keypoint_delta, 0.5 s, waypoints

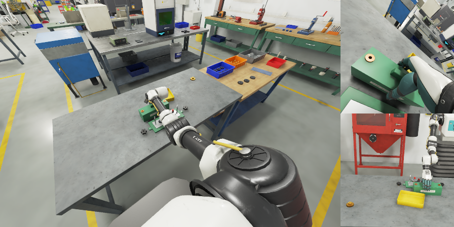R -127 642 655, 0 100 0, -58 0 81, 87, tips 15 -4 125, 21 98 126, 3 99 125, -13 99 121, -28 100 105. Base. Head -36 47. Camera 708, 0 74 68, 100 0 0

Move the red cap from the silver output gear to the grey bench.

R501488500502499496497499503t500499499i500501500m500500500r500501500l500500500 B500500500
